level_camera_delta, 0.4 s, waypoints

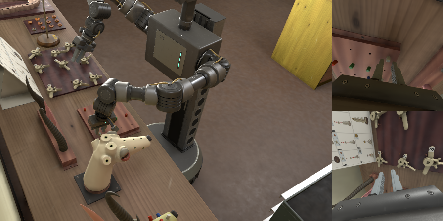R -331 986 1356, -43 86 -28, 62 50 60, 20. L -156 1104 993, -13 97 20, -85 0 -53, 22. Base. Camera 1162, 9 68 72, 99 -13 0

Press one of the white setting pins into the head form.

R500500500500500500500 L501517499500500500500 B500500500
